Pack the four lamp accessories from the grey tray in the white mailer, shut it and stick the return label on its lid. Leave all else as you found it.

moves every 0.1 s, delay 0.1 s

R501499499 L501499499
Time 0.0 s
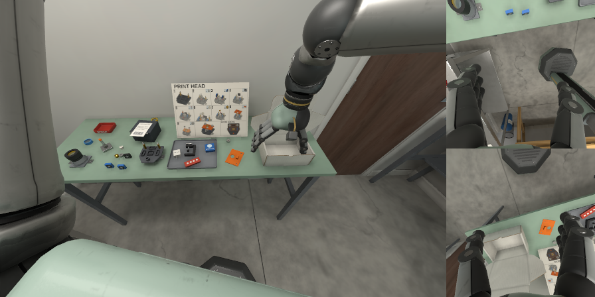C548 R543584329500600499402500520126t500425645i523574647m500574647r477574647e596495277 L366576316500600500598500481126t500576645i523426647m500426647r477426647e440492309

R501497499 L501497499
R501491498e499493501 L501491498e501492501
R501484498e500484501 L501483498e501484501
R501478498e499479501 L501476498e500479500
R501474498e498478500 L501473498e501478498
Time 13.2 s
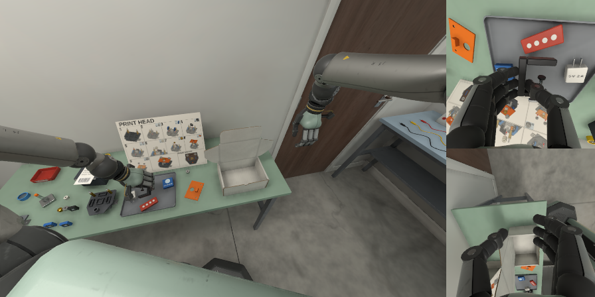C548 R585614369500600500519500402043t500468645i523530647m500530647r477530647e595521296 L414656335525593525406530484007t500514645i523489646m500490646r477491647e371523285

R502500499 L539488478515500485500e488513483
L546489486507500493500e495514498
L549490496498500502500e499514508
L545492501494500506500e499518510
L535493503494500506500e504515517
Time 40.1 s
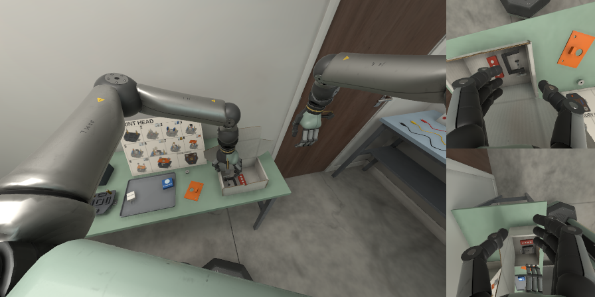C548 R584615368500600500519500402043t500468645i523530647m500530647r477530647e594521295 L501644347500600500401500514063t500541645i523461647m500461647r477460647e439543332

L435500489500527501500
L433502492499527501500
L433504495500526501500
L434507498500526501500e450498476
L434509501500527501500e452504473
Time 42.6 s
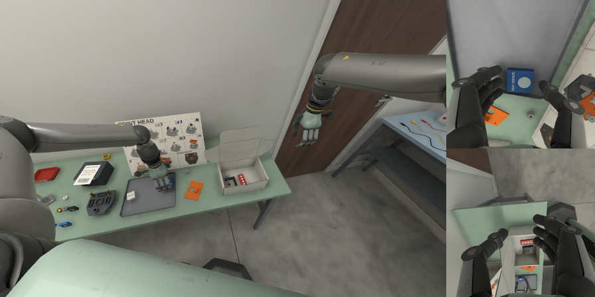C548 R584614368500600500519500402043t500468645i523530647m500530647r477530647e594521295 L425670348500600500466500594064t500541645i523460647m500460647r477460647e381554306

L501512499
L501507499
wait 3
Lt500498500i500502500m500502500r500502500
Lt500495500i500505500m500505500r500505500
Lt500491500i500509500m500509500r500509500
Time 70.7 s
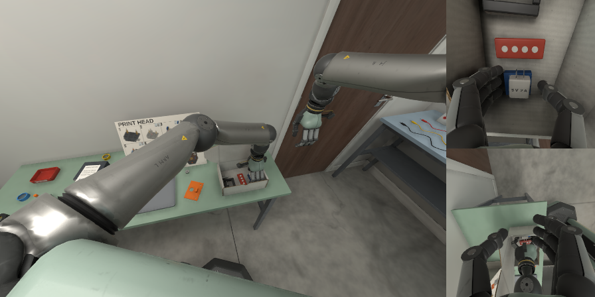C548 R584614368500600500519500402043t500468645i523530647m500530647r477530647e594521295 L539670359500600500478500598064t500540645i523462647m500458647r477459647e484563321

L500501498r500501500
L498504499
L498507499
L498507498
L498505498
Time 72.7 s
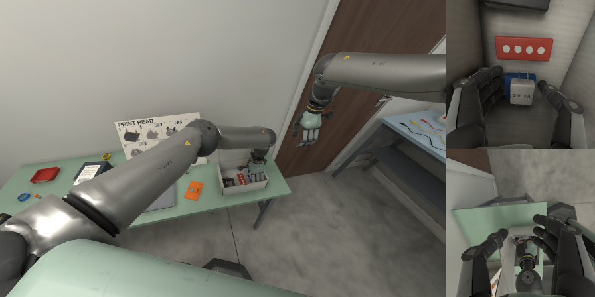C548 R584614368500600500519500402043t500468645i523530647m500530647r477530647e594521295 L540674358500600500476500597059t500539645i523462647m500462647r477462647e485566320

Li500502500m500502500r500502500
Lt500494498i500501499m500503499r500502499
Lt500492498i500502499m500504499r500503499
Lm500505499
Lt500492499i500503500m500507499r500505499
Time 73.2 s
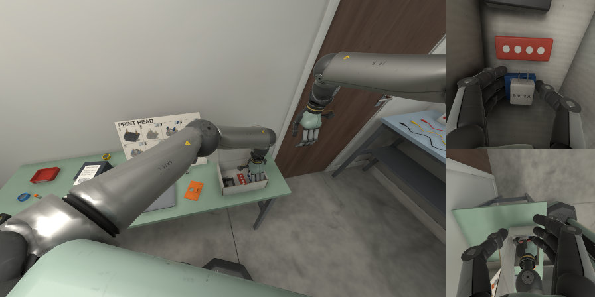C548 R584614368500600500519500402043t500468645i523530647m500530647r477530647e594521295 L540674358500600500476500597048t500532644i523469646m500467647r477468646e485566320

L498497499
L497497499
L495497498500502500500i500502500m500508499r500506500
L494498497500503500500
L493499497500503500500
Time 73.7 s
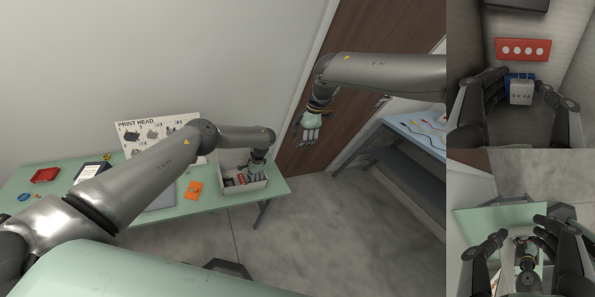C548 R584614368500600500519500402043t500468645i523530647m500530647r477530647e594521295 L539673358500600500477500597047t500532645i523472646m500467647r477468646e484566320

L494500497500503500500
L496501498
hold
L498500499
hold
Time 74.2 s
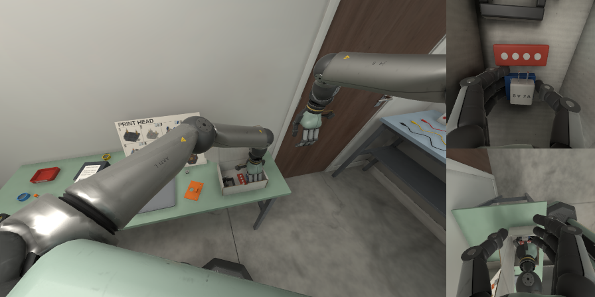C548 R584614368500600500519500402043t500468645i523530647m500530647r477530647e594521295 L537674357500600500481500598047t500532645i523473646m500467647r477469647e482565322

hold
Lm500507499r500504499
Lt500496500m500503500r500502500
Lt500501500m500499500r500500501
Li500499500r500499500
Lt500501500r500499500
Li500498500m500499500r500498500
Lt500501500i500497500m500498500r500498500
Lt500505500i500494500m500495500r500494500
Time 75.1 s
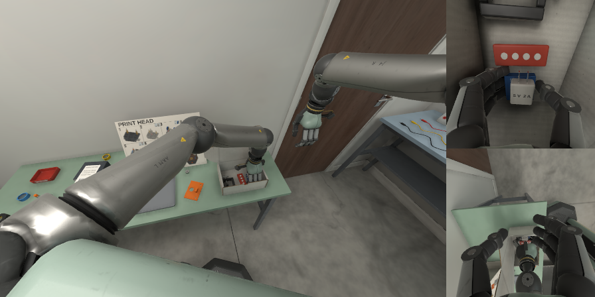C548 R584614368500600500519500402043t500468645i523530647m500530647r477530647e594521295 L537674358500600499481501598051t500534645i523472646m500465647r477467647e482565322

Lt500506500i500492501r500494500
Lt500506500m500498500r500494500
Lt500503500i500496500
Lt500501500i500497500
Lt500499500r500498500
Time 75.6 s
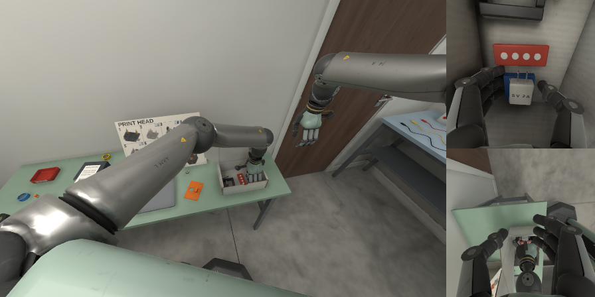C548 R584614368500600500519500402043t500468645i523530647m500530647r477530647e594521295 L537674357500600499481501598060t500539645i523464647m500462647r477462647e482565322

Li500499500
L498499499r500499500
L498491499r500501500
L498480499r500502500
L499466499
L499455498m500501500r500502500
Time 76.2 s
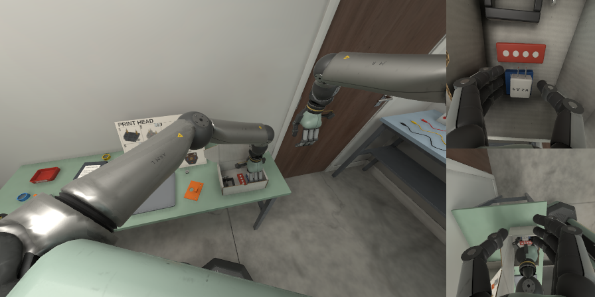C548 R584614368500600500519500402043t500468645i523530647m500530647r477530647e594521295 L537668357500600500481500598059t500539645i523463647m500462647r477461647e481562323

L498449498
L497448497500500500500
L492447491m500501500e483463505
L485445483e475459505
R495498500 L478444478500500500500e469456503
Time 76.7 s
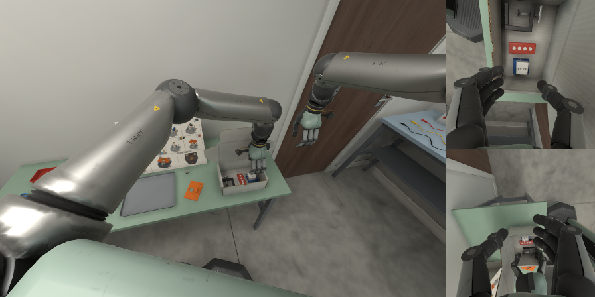C548 R584614368500600500519500402043t500468645i523530647m500530647r477530647e594521295 L536643356500600500481500598059t500539645i523463647m500462647r477463647e473544326

R489496503 L472446477e467452498
R483495506 L462452482e462454495
R479495508 L450461490e453466496
R476496511 L442471499
R473497513 L438479507
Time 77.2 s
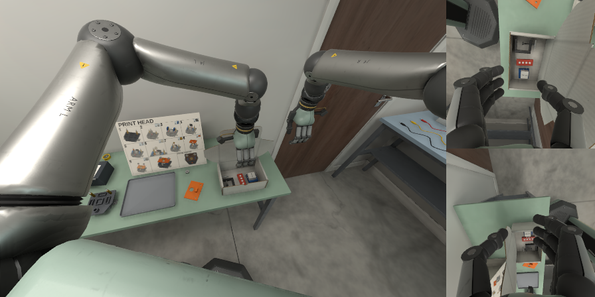C548 R578613372500600500519500402043t500468645i523530647m500530647r477530647e588522298 L518617347500600501480499598058t500539645i523463647m500463647r477463647e450520326

R472500513 L438486514
R474503511 L440492519
R478506509 L452502526e472501495
R481506507 L469513533
R487506506 L483515532
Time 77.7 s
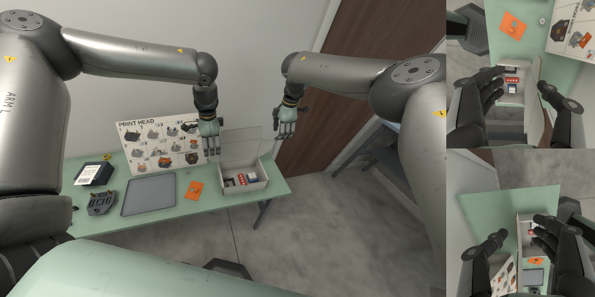C548 R564614379500600500519500402043t500468645i523530647m500530647r477530647e575526303 L486612358501600499480501598058t500539645i523463647m500463647r477463647e425517323

R491506504 L492512523
R494503502 L497507512
L499502504
L500500499
hold
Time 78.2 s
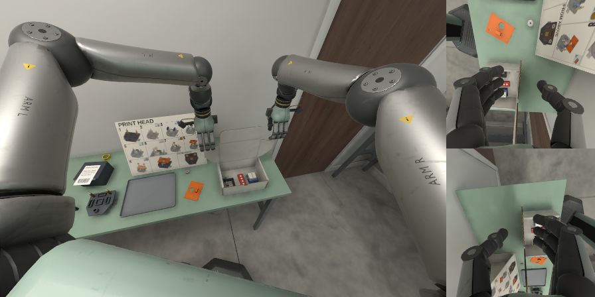C548 R560616382500600500519500402043t500468645i523530647m500530647r477530647e567530305 L481617367500600499480501598058t500539645i523463647m500463647r477463647e425520324

R501500497
hold
hold
hold
hold
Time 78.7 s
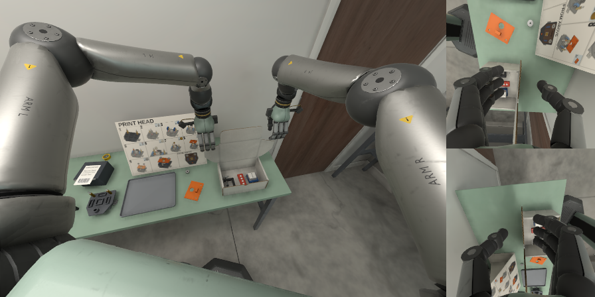C548 R560616382500600500519500402043t500468645i523530647m500530647r477530647e567530305 L482617367500600500480500598058t500539645i523463647m500463647r477463647e425521324

R500499496 L502498498
R500499496
hold
hold
R500504497t500502500i500498500m500498500r500498500 L501503498t500498500i500502500m500502500r500502500
R500508497t500505500i500495500m500495500r500495500 L501506498t500495500i500505500m500505500r500505500
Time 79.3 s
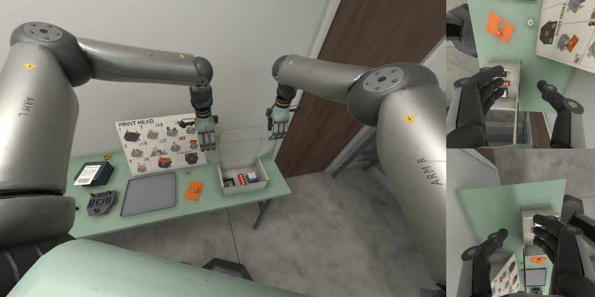C548 R559616382500600500519500402043t500468645i523530647m500530647r477530647e568530305 L482617367500600500480500598058t500539645i523463647m500463647r477463647e425520324

R501511498t500505500i500495500m500495500r500495500 L500507498m500505500r500505500
R501511498t500505500i500495500m500495500r500495500 L500507499t500495500i500505500m500505500r500505500
R501511498t500505500i500495500m500495500r500495500 L500507498t500495500i500505500m500505500r500505500
R501511498t500505500i500495500m500495500r500495500 L500507498t500495500i500505500m500505500r500505500
R501511497t500505500i500495500m500495500r500495500 L500508498t500495500i500505500m500505500r500505500
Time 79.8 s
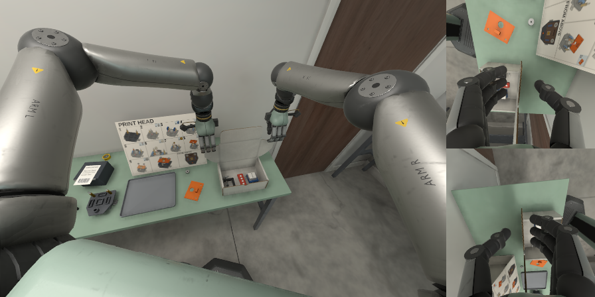C548 R559621382500600500519500402033t500473645i523524647m500524647r477524647e568533306 L482620367500600500480500598048t500534645i523468647m500468647r477468647e425523325

R501511498t500505500i500495500m500495500r500495500 L501508498t500495500i500505500m500505500r500505500
R501511498t500505500i500495500m500495500r500495500 L501508498t500495500i500505500m500505500r500505500
R500511497t500505500i500495500m500495500r500495500 L501508498t500494500i500505500m500505500r500505500
R500509497t500505500i500495500m500495500r500495500e496515503 L500508498t500494500i500505500m500505500r500505500
R500507497t500505500i500495500m500495500r500495500 L500507498t500495500i500505500m500505500r500505500
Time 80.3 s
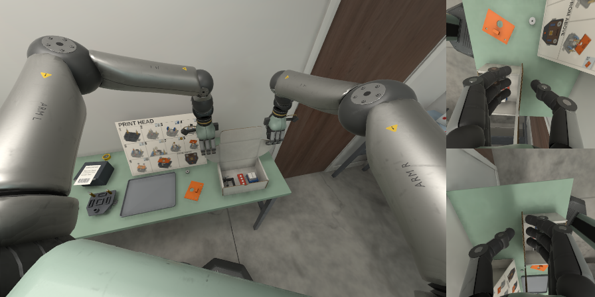C548 R560629382500600500519500402017t500481645i523516647m500516647r477516647e568537307 L482626366500600500480500598032t500526645i523476647m500476647r477476647e426526326

R501504497t500505500i500495500m500495500r500495500 L500506498t500494500i500505500m500505500r500505500
Rt500505500i500495500m500495500r500495500 L500506498t500495500i500505500m500505500r500505500
Rt500505500i500495500m500495500r500495500 L500506498t500495500i500505500m500505500r500505500
Rt500505500i500495500m500494500r500494500 L501505498t500495500i500505500m500506500r500505500
Rt500505500i500495500m500495500r500494500 Lt500495500i500505500m500506500r500505500
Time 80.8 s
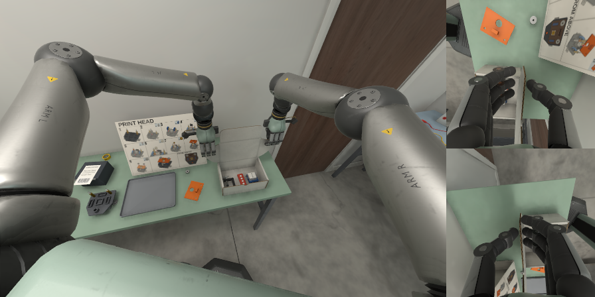C548 R560631382500600500519500402005t500487645i523510647m500510647r477510647e568539307 L482629366500600500480500598019t500519645i523483647m500483647r477483647e426528327

Rt500501499i500499499m500499499r500499499 Lt500495500i500505500m500506500r500505500
Rt500506497i500497498m500497498r500496498 Lt500499500i500505500m500506500r500505500
Rt500512493i500495497m500494496r500493496 L500499498500499500500t500501500i500505500m500506500r500505500
R501499495500505500500t500516492i500493497m500492496r500491496 L501499496500494500500i500505500m500506500r500506500
R502499491500512500500 L502499493500488500500t500499500i500503500m500502500r500503500
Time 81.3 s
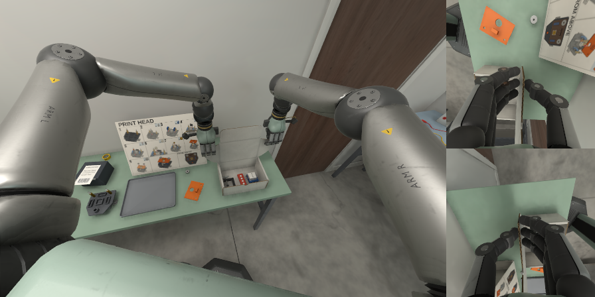C548 R559631382500600500520500402000t500490645i523506646m500507646r477507647e568539307 L482631366500600500480500598005t500515645i523491647m500492647r477491647e426528327

R502499487501520500500t500514493 L504499489501481500500t500494498i500502499m500502499r500502499
R502498485501524500500 L505499486501476500500t500488496i500504498m500504498r500504498e501503501
R501498483501526501500r500491496 L507499486501473500500t500483493i500506497m500507497r500506497
R499499484501527501500 L508499487501473500500t500484493i500506497m500507496r500508496
R497500485500527501500e514500496 L509499488501474500500i500505498m500508496r500509496
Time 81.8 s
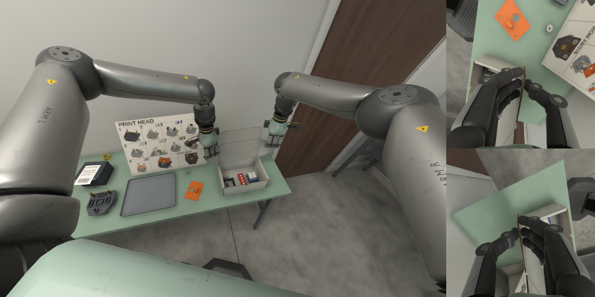C548 R560631377500600501488501401000t500491644i523505646m500507646r477508647e579538305 L484631362500600501450499587000t500512645i523495646m500495646r477493647e424530327

R495500485500527501500 L510499489501473500500m500509496
R493500486501527501500 L511499490501473499500r500509496
R492500487501527501500e507499498 L511500491501473499500e511501502
R492500487500527501500e503496498 L513500492501473499500e514494501
R491499488500527501500e502499499 L513499493501474499500e513498502
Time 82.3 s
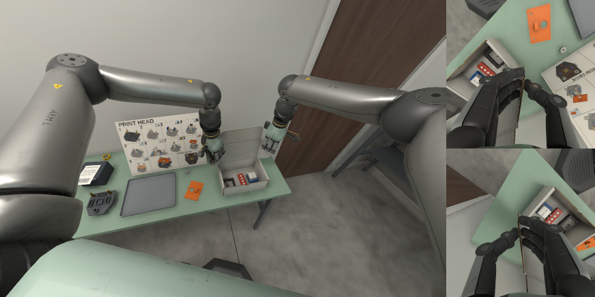C548 R557631369499600503437502423000t500491644i523505646m500507646r477507647e588537302 L489631356499600502411498546000t500511644i523498645m500496646r477494646e426532328

R490499489501527501500e501499499 L513499495501473499500e511503503
R489500491501527501500 L513499496502473499500
R488500492501526502500 L513500497502474499500e515500502
R488500492501526502500 L513500498501473499500e515496501
R490501492503524503500 L513500497503475499500
